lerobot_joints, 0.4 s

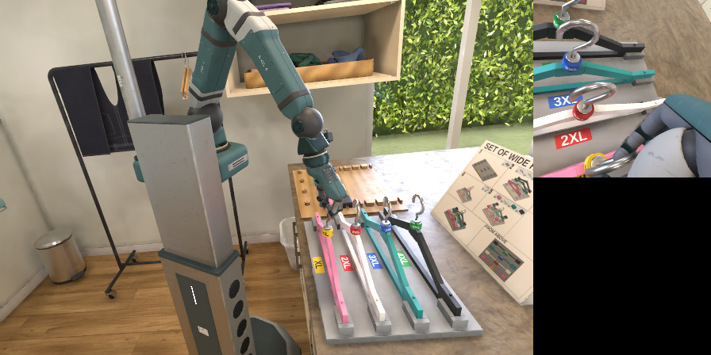R joints 103 26 122 18 13, -15 -425 203, 22 33 -92, -38 -84 -39, 10, tips 23 29 123, 15 65 125, 7 44 74. Torso joints 852. Base. Camera -671 -659 603, 78 48 -39, 48 -87 -10
{"j1.pos": 103.0, "j2.pos": 25.5, "j3.pos": 121.8, "j4.pos": 18.4, "j5.pos": 13.2, "grip.pos": 10, "thumb_x.pos": 23.0, "thumb_y.pos": 29.4, "thumb_z.pos": 123.4, "index_x.pos": 14.9, "index_y.pos": 65.0, "index_z.pos": 125.2, "middle_x.pos": 6.5, "middle_y.pos": 43.6, "middle_z.pos": 74.2, "t1.pos": 852.1, "forward.pos": 0.0, "left.pos": 0.0, "turn_left.pos": 0.0}

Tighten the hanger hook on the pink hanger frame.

{"j1.pos": 101.0, "j2.pos": 26.1, "j3.pos": 119.3, "j4.pos": 20.7, "j5.pos": -13.4, "grip.pos": 18, "thumb_x.pos": 19.6, "thumb_y.pos": 27.6, "thumb_z.pos": 123.9, "index_x.pos": 10.9, "index_y.pos": 77.0, "index_z.pos": 125.2, "middle_x.pos": 6.5, "middle_y.pos": 43.5, "middle_z.pos": 74.8, "t1.pos": 852.1, "forward.pos": -0.1, "left.pos": 0.0, "turn_left.pos": 0.0}
